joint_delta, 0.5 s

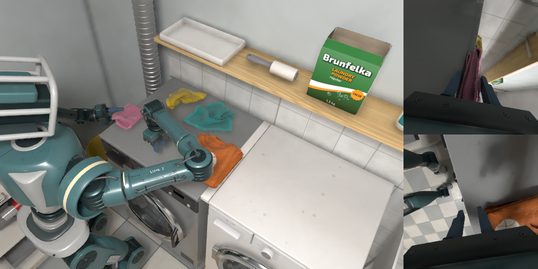R joints 94 40 -94 114 -88 88 -16, 402 -132 1000, 0 -1 -100, 100 0 0, 30. L joints 37 55 -79 71 35 46 -63, 533 265 851, 71 -71 0, 1 1 100, 43. Torso joints 430. Base. Camera -153 -757 1998, 53 39 -75, 60 -80 1

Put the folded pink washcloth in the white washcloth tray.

R500501500501500500500500 L500500502504501502499490 B500500500
